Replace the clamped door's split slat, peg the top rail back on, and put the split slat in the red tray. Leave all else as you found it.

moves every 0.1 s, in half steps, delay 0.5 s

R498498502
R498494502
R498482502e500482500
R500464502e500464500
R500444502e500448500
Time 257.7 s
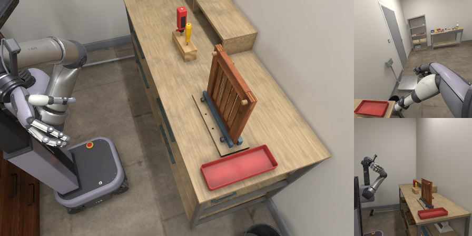C557 R441600318586551510509504400081t513490603i518589604m503590605r489590602e415623395

R500432502e498440496
R498434502e498440496
R498438502e500442498
R498440502e500442500
R498440502e500442500
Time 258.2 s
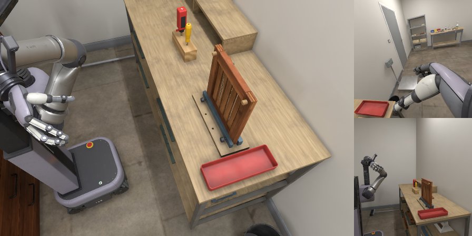C557 R441597317586551510509504400081t513490603i518589604m503590605r489590602e415620394

R500450502e502446504
R500466502e502460506
hold
hold
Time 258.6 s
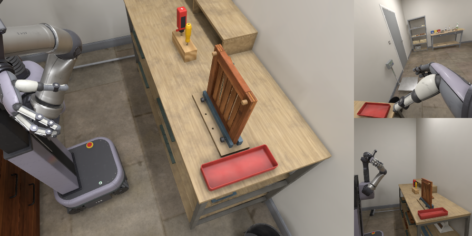C557 R441587317585551510509504400081t513490603i518589604m503590605r489590602e414611394

hold
hold
hold
Re520506490
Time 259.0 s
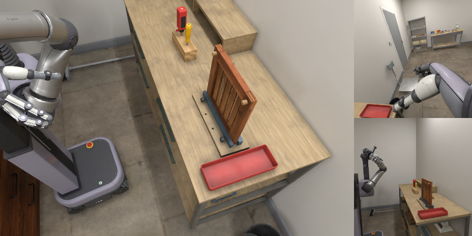C557 R441579317586551510509505400081t513490603i518589604m503590605r489590602e414602394

R498498502e528508484
Re528508484
hold
hold
hold
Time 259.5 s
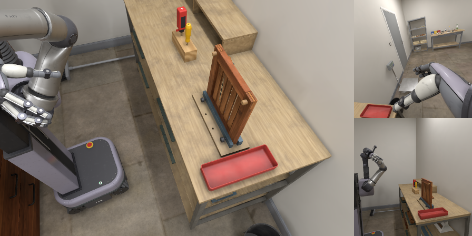C557 R441579317586551510509504400081t513490603i518589604m503590605r489590602e415601395

hold
hold
hold
B505494498
